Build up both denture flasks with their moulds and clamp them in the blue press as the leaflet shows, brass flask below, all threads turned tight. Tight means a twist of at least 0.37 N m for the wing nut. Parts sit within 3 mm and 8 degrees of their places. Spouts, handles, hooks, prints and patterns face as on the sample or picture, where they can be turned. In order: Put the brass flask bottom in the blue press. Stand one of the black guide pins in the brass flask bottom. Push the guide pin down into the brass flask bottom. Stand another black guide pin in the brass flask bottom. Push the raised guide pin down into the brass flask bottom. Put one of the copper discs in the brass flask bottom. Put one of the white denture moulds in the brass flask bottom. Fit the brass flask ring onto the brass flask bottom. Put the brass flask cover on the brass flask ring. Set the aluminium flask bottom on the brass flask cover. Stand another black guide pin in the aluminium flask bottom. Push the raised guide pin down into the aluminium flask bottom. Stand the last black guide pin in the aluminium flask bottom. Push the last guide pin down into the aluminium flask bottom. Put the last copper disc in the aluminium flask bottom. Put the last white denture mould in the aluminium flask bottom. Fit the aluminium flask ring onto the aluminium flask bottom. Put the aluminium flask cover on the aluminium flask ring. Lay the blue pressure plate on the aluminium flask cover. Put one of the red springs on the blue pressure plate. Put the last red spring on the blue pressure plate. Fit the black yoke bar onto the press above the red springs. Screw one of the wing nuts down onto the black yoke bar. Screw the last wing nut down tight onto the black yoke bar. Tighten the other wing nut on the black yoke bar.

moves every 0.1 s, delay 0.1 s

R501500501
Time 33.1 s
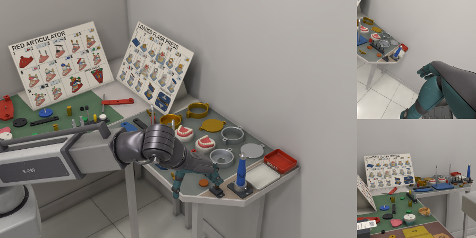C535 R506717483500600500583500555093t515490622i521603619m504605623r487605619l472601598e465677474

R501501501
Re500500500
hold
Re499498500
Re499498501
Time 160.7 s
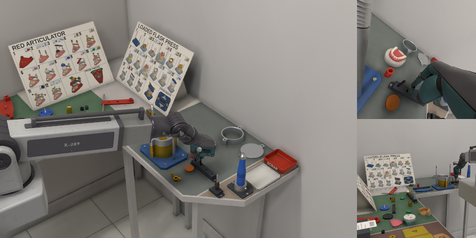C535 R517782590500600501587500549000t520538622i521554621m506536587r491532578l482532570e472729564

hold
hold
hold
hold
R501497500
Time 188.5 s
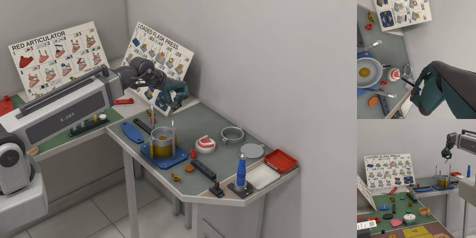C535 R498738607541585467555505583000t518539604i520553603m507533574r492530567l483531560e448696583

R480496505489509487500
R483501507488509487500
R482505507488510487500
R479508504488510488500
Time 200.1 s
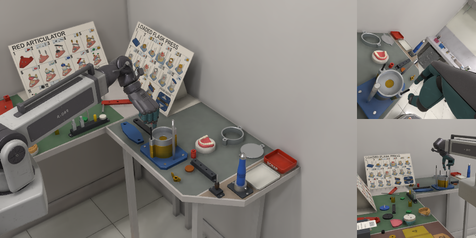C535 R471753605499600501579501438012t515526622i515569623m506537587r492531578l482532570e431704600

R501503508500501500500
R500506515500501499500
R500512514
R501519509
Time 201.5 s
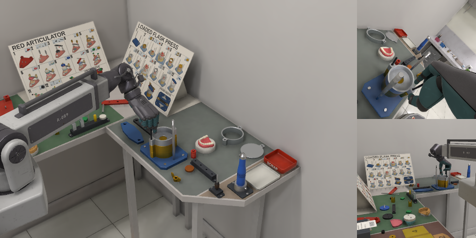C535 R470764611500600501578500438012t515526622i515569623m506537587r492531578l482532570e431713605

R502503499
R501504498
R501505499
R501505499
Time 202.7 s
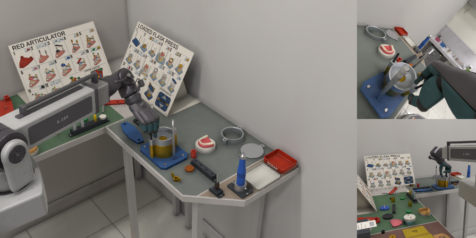C535 R471768610501600500578500438011t515526622i515569623m507535583r492531578l482532570e431717605

R501513501m499502507
R501514501m499504511
R501515501m499505513
Rm499506515
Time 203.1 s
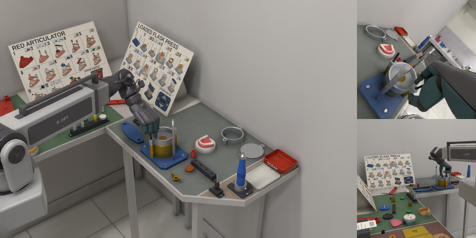C535 R471769610501600500578499438011t515526622i515569623m506533577r492531578l482532570e432718606

Rm499506517
Rm499507518
Rm499508519
R500513501t500499500i500501500m499509520
R500504501t500496500i500505500m499509521
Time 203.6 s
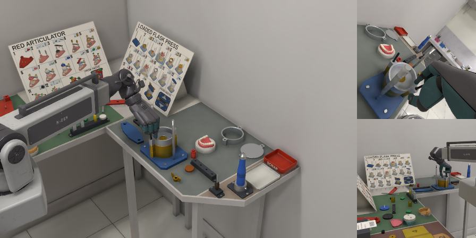C535 R471769610501600499578499438011t515526622i515569623m506534578r492531578l482532570e432718606

R500491501t500492500i500508500m500508520
R500473500m500508515
R500454498m500503504
R500442498m500496492
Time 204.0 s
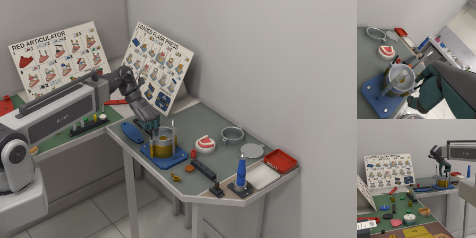C535 R471764611500600500578500438025t515519622i515576623m506542598r492531578l482532570e431713606

R501441499m500494489
R502441499m501495490
R502441499m500498496
R502443499500499500500m500499498
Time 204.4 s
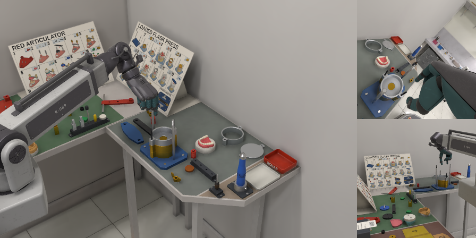C535 R470739610500600501578500438025t515518622i515577623m506537589r492531578l482532570e431693605

R503448498500496500500
R507467496499490500500
R511488495499484500500
R512502494500481500500
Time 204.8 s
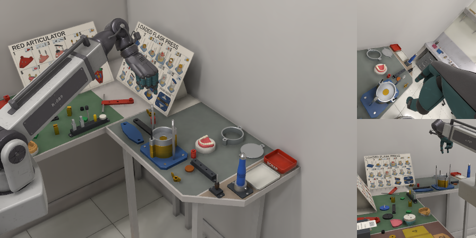C535 R471719609500600501583500444024t515518622i515577623m506537587r492531578l482532570e432677604

R512507493500480500500
R512508493500480500500
R511508494500480499500
R512508493501480499500
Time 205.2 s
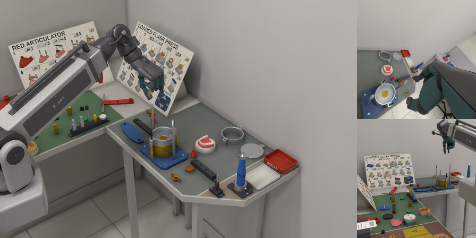C535 R476721607500600500595500469024t515518622i515577623m506537587r492531578l482532570e433679595

R512508493501481500500
R514508495500481500500
R515508497500481500500
R516508497500480500500
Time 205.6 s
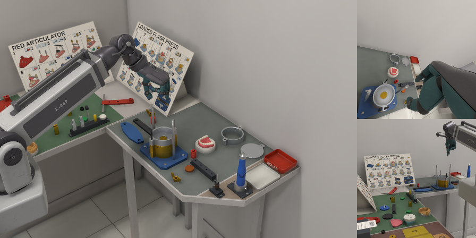C535 R481724605500600500600500497024t515518622i515577623m506537587r492531578l482532570e436682586

R516509496500480500500
R515508495501480500500
R513508494501480500500
R511508493500481500500
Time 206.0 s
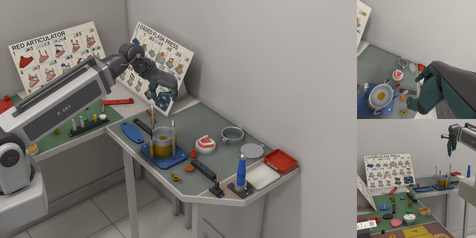C535 R487728603500600500596500527024t515518622i515577623m506537587r492531578l482532570e442684578

R509509492500481500500
R507508490500480500500
R506508490501480499500
R508508491501480499500
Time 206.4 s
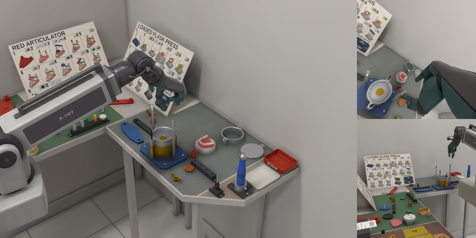C535 R490731600500600500585500553024t515518622i515577623m506537587r492531578l482532570e448687570

R510510492500480500500
R511510493500480500500
R511510494500481500500
R512511494500481500500
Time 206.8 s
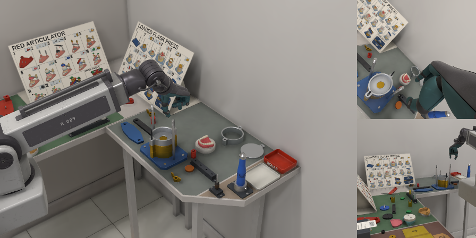C535 R493735597500600501566499575024t515518622i515577623m506537587r492531578l482532570e456690563

R512512494500480500500
R512513494500480500500
R511515494499480500500
R511516494499480500500
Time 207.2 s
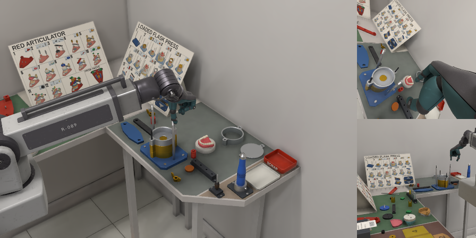C535 R498740594501600501542499591024t515518622i515577623m506537587r492531578l482532570e467694559

R511518494500481501500
R511521494500481501500
R512525494500480500500
R511533494500481500500
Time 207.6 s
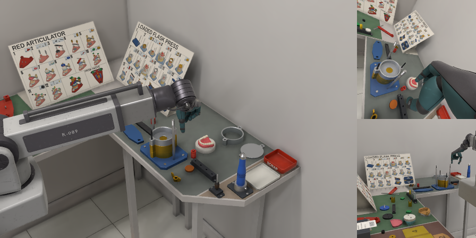C535 R502747592500600501515499599024t515518622i515577623m506537587r492531578l482532570e478700557

R510542495500483500500
R507551497500488500500
R504557499500493500500
R501557500
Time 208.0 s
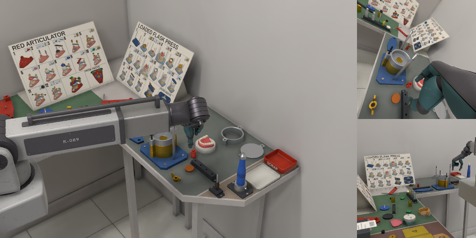C535 R506764590500600501491499600024t515518622i515577623m506537587r492531578l482532570e489714556

R501552500
R501541500
R501528500
R500514500
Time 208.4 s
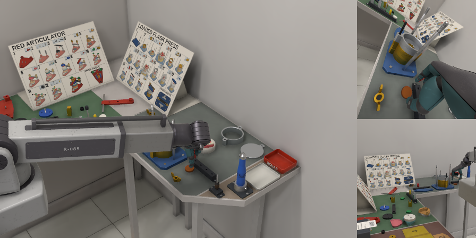C535 R507786590500600501488499599024t515518622i515577623m506537587r492531578l482532570e490732556

hold
hold
hold
hold
hold
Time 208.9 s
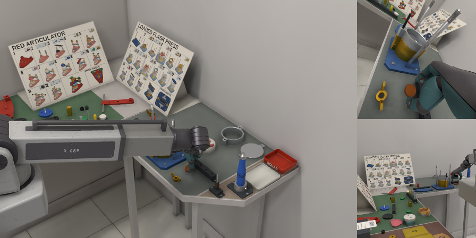C535 R506789590500600501489499599024t515518622i515577623m506537587r492531578l482532570e490735556

R500499501
hold
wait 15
R500502500
R500509500499500500500
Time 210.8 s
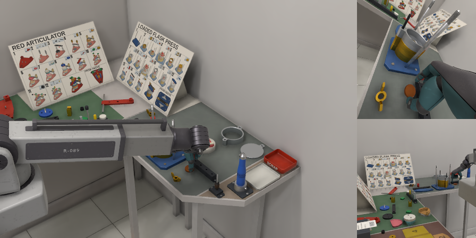C535 R506789590500600501489499599024t515518622i515577623m506537587r492531578l482532570e490735556

R501516500499499501500
R501512500499499501500
R501505500
hold
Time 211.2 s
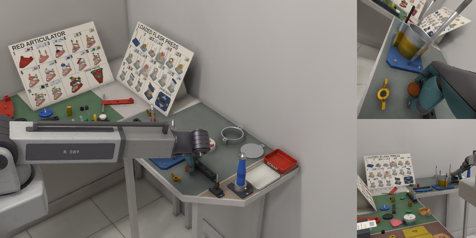C535 R506793590499600500488500599024t515518622i515577623m506537587r492531578l482532570e491738557

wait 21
Rt500502500i500490499
Rt500505500
Rt500509500
Rt500501500i500499500
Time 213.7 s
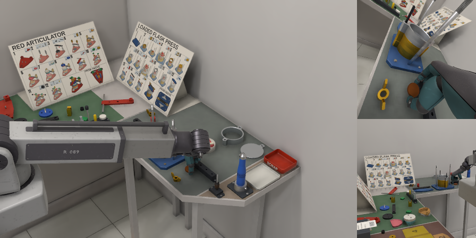C535 R506793590499600500488500599017t515520622i515569623m506537587r492531578l482532570e490738557

Rt500503499i500496500m500499498r500500498l501500499
Rt500507498i501490498m500498496r500499496l501499496
R501497500t501509498i502488498m501498496l502499496
R501488500t501512498i502488498m501498496r500499496l502499496
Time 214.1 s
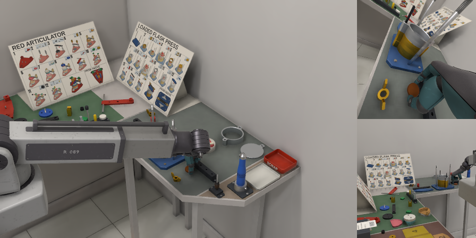C535 R506793590499600500488500599015t515522622i515567623m506535584r492531576l482531568e491738557

R500475500m500498496r500499496l502500496
R500460500t501512497m500498496r500499496l501499496
R501449500i501488498m500499496r500499496l501499496
R502444500m500499496r500499496l500499496
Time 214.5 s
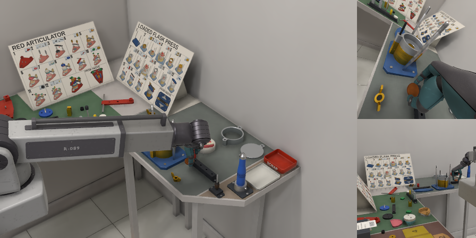C535 R506781590500600500488500599013t515522622i516567623m507533580r492530572l484530562e490730557

R501443501500501500500m500499496r500499496
R500444502500502500500m500499496r500499496
R498447503500505500500t501513497i501490498m500499496r500499496l500501499
R495459506500512500500
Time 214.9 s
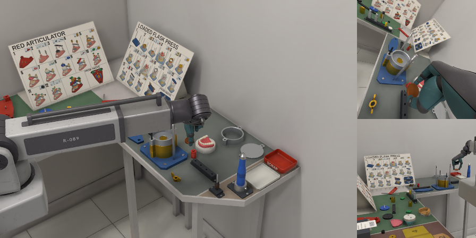C535 R506757590500600500490500599013t515521622i516565623m507532575r492528568l483530559e489710557

R493470509500517501500m500500497r500500497l500501499
R491480510500519501500
R491486510500519500500
R491490510500519499500m500501498r500501497
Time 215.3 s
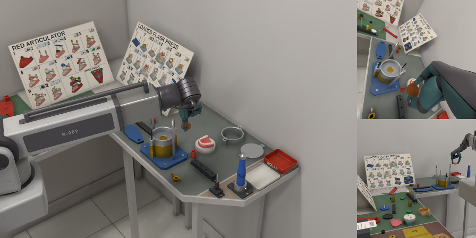C535 R503745594499600499514501599013t515521622i515565623m507532572r492528566l483531557e481698559

R492491510500520500500
R492492510500519500500
R491494510500519500500
R491495509500519500500
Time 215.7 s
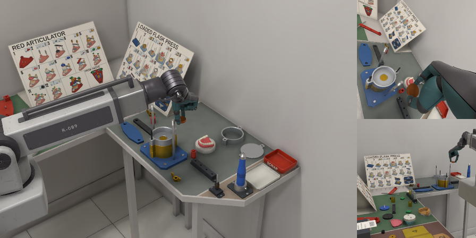C535 R499742598499600499541501591013t515521622i515565623m507533570r492529564l483531557e470695562

R491494509500519499500
R491494510500519499500
R491495510500520500500
R491496510500520500500
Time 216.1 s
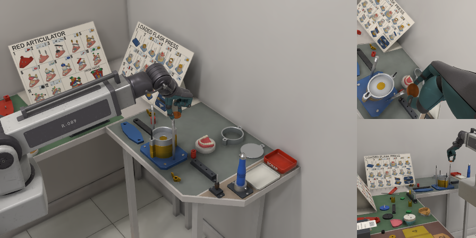C535 R495739602499600499565501576013t515521622i515565623m507533570r492529564l483531557e459694567

R491497510500519500500
R491498510500519500500
R492498510500519500500
R492499510500519500500
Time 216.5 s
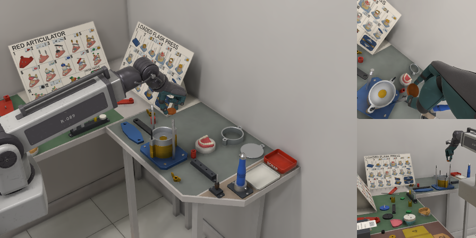C535 R491738606499600500584501555013t515521622i515565623m507533570r492529564l483531557e451693574

R492501509500519500500
R491503509500520500500
R491506510500519500500
R491511510500519500500
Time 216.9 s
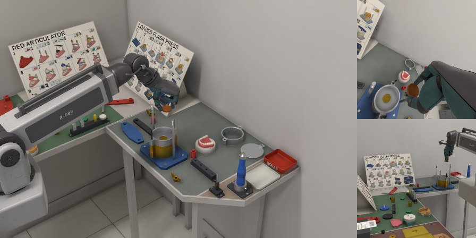C535 R487739610499600500596501529013t515521622i515565623m507533570r492529564l483531557e444693582

R492518509500519500500
R493530508500518500500
R494541507500514500500
R497548504500507500500
